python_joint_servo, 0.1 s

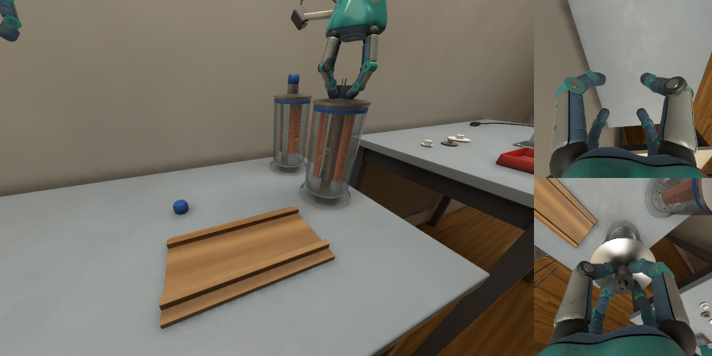R joints 121 68 -113 105 118 -71 134, 455 -263 220, 0 1 -100, 9 -100 -1, 25, tips 0 -19 122, 19 0 123, 0 19 122, -19 0 123. L joints 97 53 -65 74 -80 105 -94, 540 244 295, 0 -1 -100, -75 -67 1, 65, tips 0 40 123, 39 0 123, 0 -39 123, -39 0 123. Torso joints 374. Base. Head -18 28. Camera 164 -28 232, 84 -27 -47, -31 -95 0
right.servo_j([2.106, 1.184, -1.968, 1.841, 2.053, -1.243, 2.341])
right.gripper.move(0.025)
right.move_thumb(0.000, -0.019, 0.122)
right.move_index(0.019, 0.000, 0.123)
right.move_middle(0.000, 0.019, 0.122)
right.move_ring(-0.019, 0.000, 0.123)
left.servo_j([1.688, 0.927, -1.131, 1.300, -1.404, 1.841, -1.642])
left.gripper.move(0.065)
left.move_thumb(0.000, 0.040, 0.123)
left.move_index(0.039, 0.000, 0.123)
left.move_middle(0.000, -0.039, 0.123)
left.move_ring(-0.039, 0.000, 0.123)
torso.move(0.374)
base.move(0.000, 0.000, 0.000)
head.move(-0.316, 0.489)

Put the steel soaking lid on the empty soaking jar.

right.servo_j([2.114, 1.187, -1.962, 1.837, 2.060, -1.256, 2.339])
right.gripper.move(0.030)
right.move_thumb(0.000, -0.022, 0.122)
right.move_index(0.022, 0.000, 0.123)
right.move_middle(0.000, 0.023, 0.122)
right.move_ring(-0.022, 0.000, 0.123)
left.servo_j([1.688, 0.927, -1.131, 1.300, -1.404, 1.841, -1.641])
left.gripper.move(0.066)
left.move_index(0.040, 0.000, 0.123)
